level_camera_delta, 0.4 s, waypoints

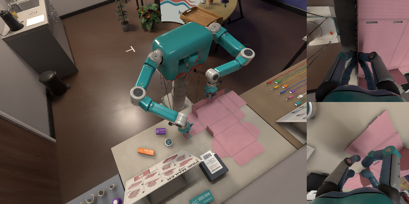R 116 970 409, 21 97 11, 85 -24 46, 6, tips 0 0 123, 19 0 91, 0 19 91, -20 0 91. L 336 969 679, 8 98 -18, 95 -13 -28, 1, tips 0 6 122, 8 0 122, 0 -8 122, -7 0 123. Base. Camera 1035, -9 82 56, 99 11 0

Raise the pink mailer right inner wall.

R452551518502500498501t500500500i500500500m500500500r500500500 L503472496507500504499t500479484i468500473m500530475r533500472 B500500500
